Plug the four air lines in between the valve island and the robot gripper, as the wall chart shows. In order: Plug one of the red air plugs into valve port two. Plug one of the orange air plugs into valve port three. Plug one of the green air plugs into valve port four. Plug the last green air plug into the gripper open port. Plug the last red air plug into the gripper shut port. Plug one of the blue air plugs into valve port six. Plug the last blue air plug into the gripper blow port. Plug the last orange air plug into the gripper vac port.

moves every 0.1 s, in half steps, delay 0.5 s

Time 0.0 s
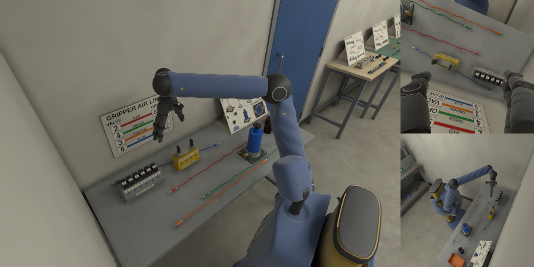C540 R462673467500600499444499417152t500408677i515590678m485590678e572611447

R500498496
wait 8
R502496497t500501500i500499500m500499500
R502486497t500509500i500491500m500491500
R502478497t500512500i500488500m500488500
R500482496t500511499i500489499m500489499
Rt500508499i500490499m500490499
Rt500506500i500489500m500489500
Rt500506500i500488500m500488500
Rt500506500i500488500m500488500
Rt500507500i500488500m500488500
R501496494t500508500i500488500m500488500
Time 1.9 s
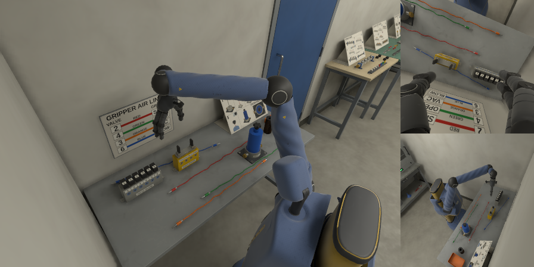C540 R462670467500600500444499417132t500421677i515576678m485576678e571610440

R502496492t500509500i500488500m500488500
R502496492t500509500i500488497m500488497
Rt500509500i500488491m500488491
Rt500510500i500487485m500487485
Rt500510500i500488486m500488486
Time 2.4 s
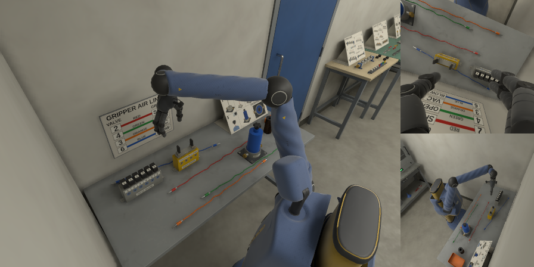C540 R462670467500600499444499417107t500430677i515560678m485560678e571610440

Rt500511494i500489491m500489491
Rt500512489i500490497m500490497
R500494496502500501500t500512484i500494499m500494499
R500488496t500512488i500495500m500495500e497494510
R500482496t500509493i500495500m500495500e497484510
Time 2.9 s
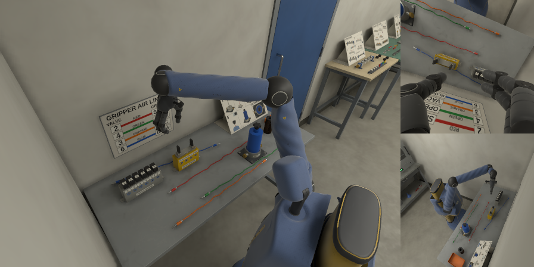C540 R462670467500600499444499417068t500446677i515537666m485537666e571610439

R501474498t500507498e496476507
R501468498t500505500e494472503
R500460496t500505500e495466504
R500456496t500503500e493462496
R500450496t500505498i500496498m500496498e494460494
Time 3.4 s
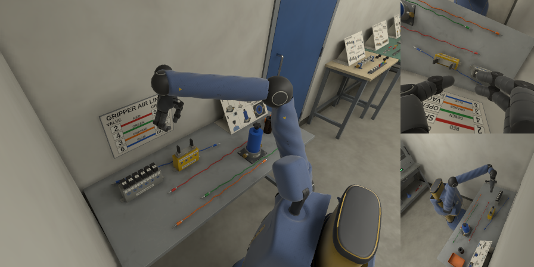C540 R462669467499600500444500417039t500464661i515526660m485526660e571609440

R500446496t500501500i500499500m500499500e497458498
R502446497t500504499i500497499m500497499e498456503
R501448498t500502501i500502501m500502501e497458505
R499454497e495458504
R500452496e496458502
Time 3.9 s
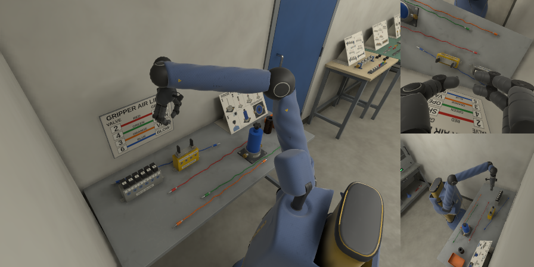C540 R462658467499600500444500417025t500474659i515522660m485522660e571598439

R500452496e496458502
R502452497e495458504
R502454497e494458503
R500452496e494458503
R500452496e495458501
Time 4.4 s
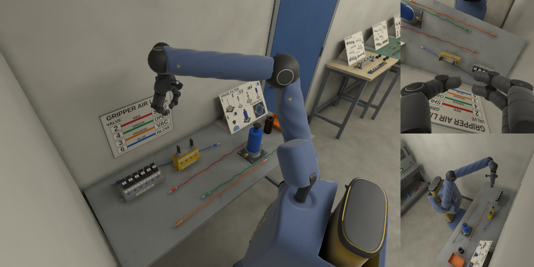C540 R462645467499600500444499417021t500477659i515521660m485521660e572585439

R500452496e496458502
R500452496e496458502
R500450496e496458502
R502450497e495458504
R502454497e494458503
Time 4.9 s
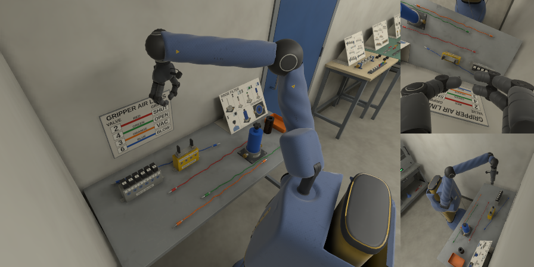C540 R462633467499600500444499417021t500477659i515521660m485521660e571573439

R500454496e494460503
R500450496e495458501
R500450496e496458502
R500452496e496458502
R500452496e496458502
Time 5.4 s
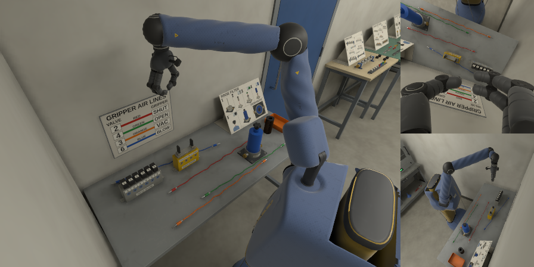C540 R462620467498600500444499417021t500478659i515521660m485521660e572560439

R500452496e494458503
R502454497e494458503
R502452497e495458504
R500452496e494458503
R500450496e495458501
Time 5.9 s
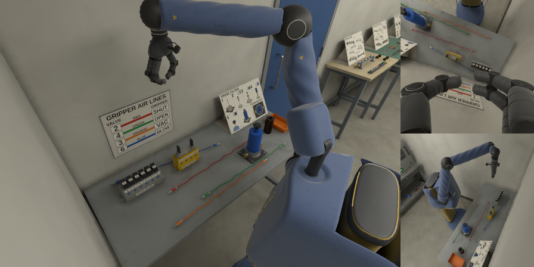C540 R462609467499600500444499417021t500478659i515521660m485521660e572550439

R500452496e495458501
R500454496e494458503
R500458496e494460503
R500464496e495460509
R502470497e495468513
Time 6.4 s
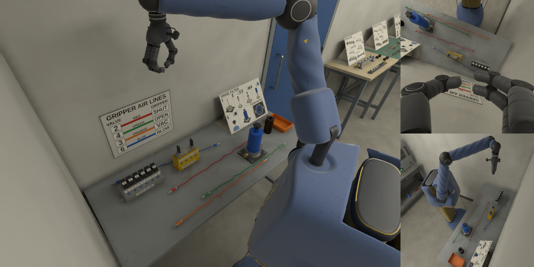C540 R462595467499600500444499417021t500478659i515521660m485521660e571535439

R502478497e493480508
R502486497e493490500
R500492496e493498496
hold
hold
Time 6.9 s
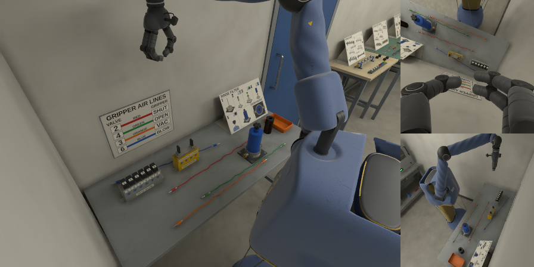C540 R462584467499600500444500417021t500478659i515521660m485521660e572524440

hold
hold
B499503499
B497511497
B494521494
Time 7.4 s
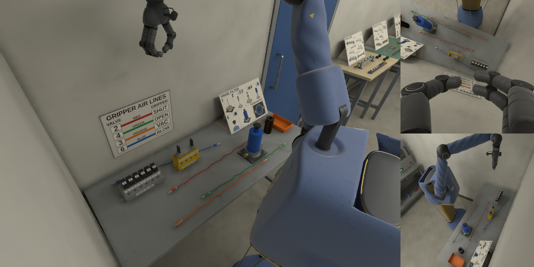C540 R462582467499600500444500417021t500478659i515521660m485521660e572522441

B490532490
B487543487
B485551485
B483557483
B482561481
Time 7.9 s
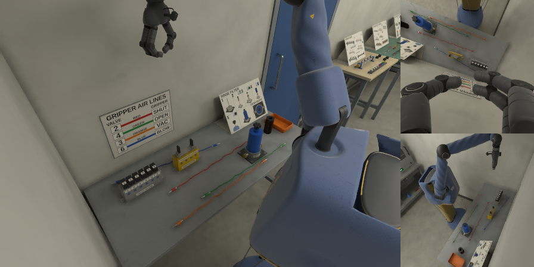C540 R461582465499600500443499418021t500477659i515521660m485521660e571522436

B482562481
B482562482
B483559482
B485553484
B487546487
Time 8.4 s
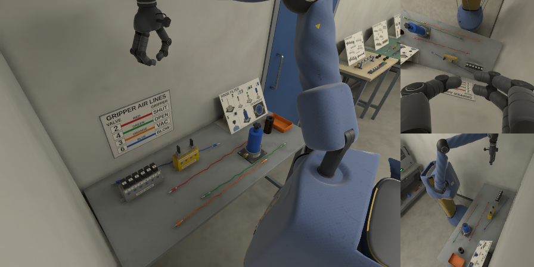C540 R458582444499600500438500421021t500478659i515521660m485521660e565522410

B489537489
B492527492
B495515495
hold
hold
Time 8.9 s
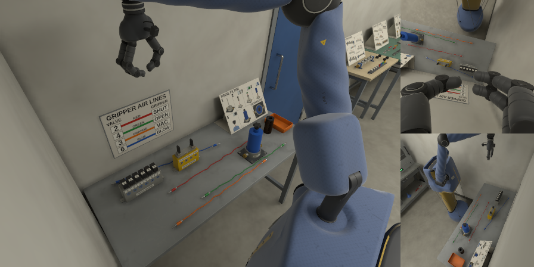C540 R452582423499600500433500425021t500478659i515521660m485521660e558522383

R506498500
hold
hold
hold
hold
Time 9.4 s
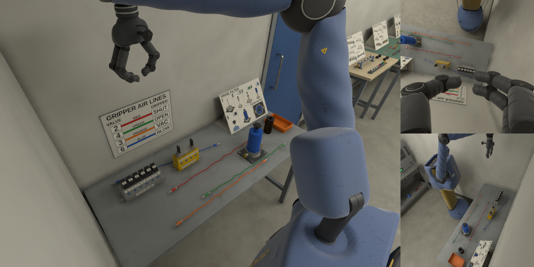C540 R451582419499600500432500427021t500478659i515521660m485521660e556522376

hold
hold
hold
R501522498502494501500e521502549
R501550503502488501500e548502589
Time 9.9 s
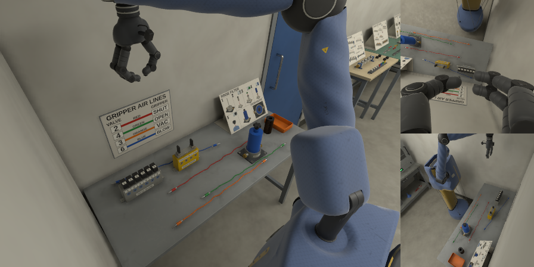C540 R451582418499600500432500426021t500478659i515521660m485521660e556522376

R506580513501480503500e562508609
R507602516502474505500e560520623
R506614513501470507500
R504616512501470507500e533550643
R504616512501470507500e521556636
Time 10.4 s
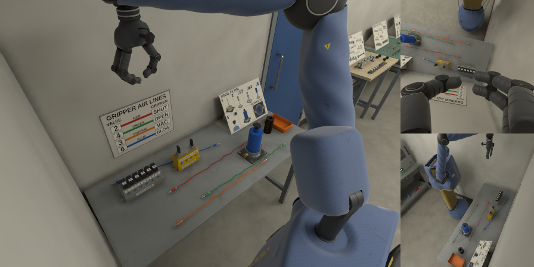C540 R452588419499600501435500424021t500478659i515522660m485522660e562522385

R506618513501470507500e513568633
R507616514501470507500e510568619
R508616516500470506500e509560594
R507616516500470504500e508552577
R507616514502470505500e505554569
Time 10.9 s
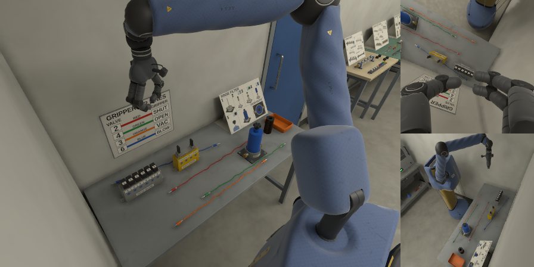C540 R453618425495600502458500409021t500478659i515522660m485522660e572531418

R507616516500470506500e504554566
R508616518500472506500e502554564
R508616518500472506500e497556561
R508616516500470506500e496558559
R508616518500470506500e493560555
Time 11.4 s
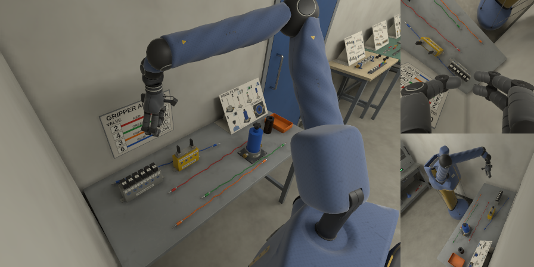C540 R454651431490600502485500401021t500478659i515522660m485522660e574546441

R508616518500470506500e492562553
R508618518500470506500e489564549
R508616518500472506500e487568549
R508616518498472506500e485570548
R507616520498470506500e484570545
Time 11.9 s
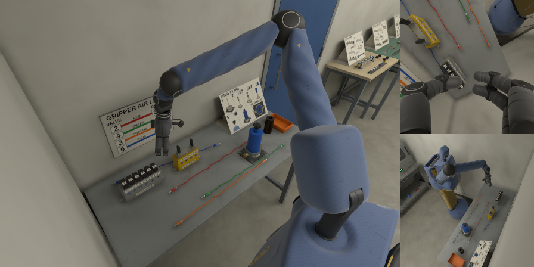C540 R456680436486599498510500400021t500478659i515522660m485522660e573558453

R507616520500470506500e483572543
R507616520500472506500e482576540
R507616520498472506500e479576537
R507614520498470506500e481582537
R506606517499472504500e495608550
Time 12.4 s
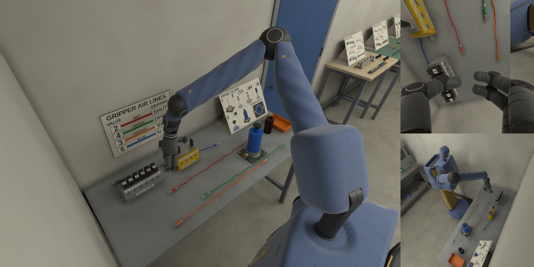C540 R457716442483598492540499408021t500478659i515522660m485522660e568577468

R504592512499478504500e510626556
R503572508499484504500e516610545
R502550501500488504500e512578529
R501524496501492503500e505546515
Re503522508
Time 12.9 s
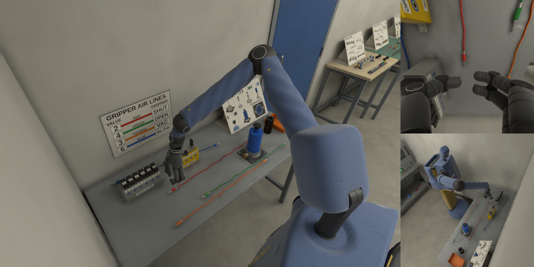C540 R459744447482597486561499421021t500478659i515522660m485522660e563593475

hold
hold
hold
hold
R498498499
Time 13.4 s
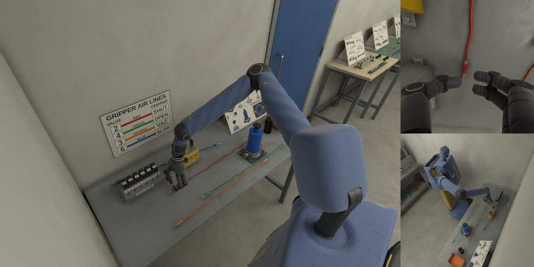C540 R459759449482597482571500429021t500478659i515522660m485522660e565616485

R500498500
hold
hold
hold
R499516502511502489500t500501499i500499499m500499499e461512491
R500536504519502480500t500504498i500497499m500497499e429528484
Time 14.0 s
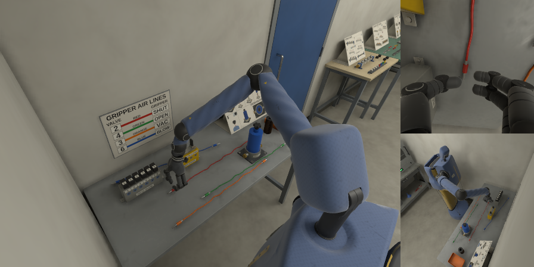C540 R459759449482597482570500429021t500478659i515522660m485522660e565617485

R501546503523500475500t500502499i500499499m500499499e415540481
R503544503522500477500t500503499i500497499m500497499e421544481
R502536501517500485500t500499501i500500501m500500501e443536486
R504530500i500500501m500500501e469526492
R503524499
R503522499
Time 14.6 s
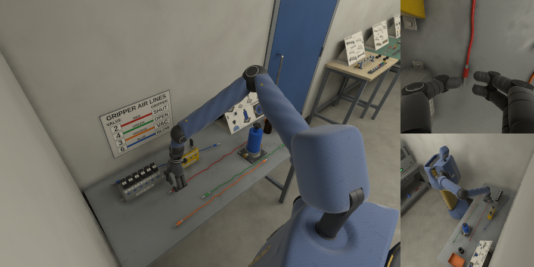C540 R460765451491599491570500428018t500480658i515520660m485520660e554621483

R501518498
Rt500499501
Rt500499502i500501502m500501502
hold
R501514498
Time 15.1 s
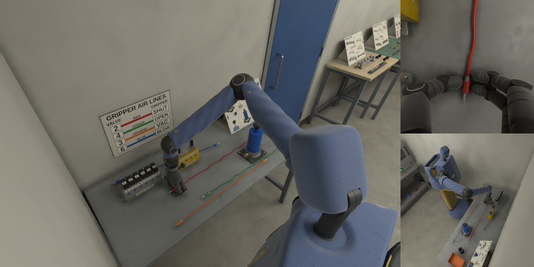C540 R460773452500600500570500428017t500480658i515519659m485519659e547627481

R501508498t500498503i500501503
R501500498m500501503
R501502498i500501503
R503506497t500503501i500497501m500497501
Rt500505500i500495500m500495500
Ri500495500m500495500
